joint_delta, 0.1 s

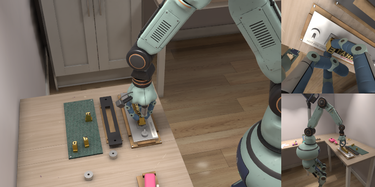R joints 13 20 121 4 31 57, 380 -91 70, 0 1 -100, 29 -96 -1, 24, tips 0 28 102, 15 7 147, -14 7 146. Torso joints 264. Base. Camera 320 775 922, 6 -76 -65, -100 -7 0

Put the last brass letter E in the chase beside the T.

R503497506507490486485t500500501i495499498m506499497 B500500500
